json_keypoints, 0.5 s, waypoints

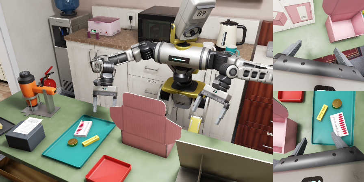R 516 -244 99, 48 12 -87, 26 -97 0, 82. L 441 221 156, 51 -26 -82, -45 -89 0, 110. Base. Camera 1337 323 770, -78 -37 -50, -42 91 -2
{"right": {"points": [459.2, -258.4, 203.4, 503.1, -194.3, 98.8, 529.4, -292.8, 99.1]}, "left": {"points": [380.3, 252.0, 254.9, 412.2, 163.3, 156.2, 470.5, 279.5, 156.3]}, "base": [0.0, 0.0, 0.000]}

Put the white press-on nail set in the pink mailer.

{"right": {"points": [526.6, -336.4, 163.6, 555.0, -273.9, 52.7, 586.2, -371.0, 52.9]}, "left": {"points": [380.3, 251.8, 254.7, 412.2, 163.2, 156.0, 470.6, 279.3, 156.1]}}
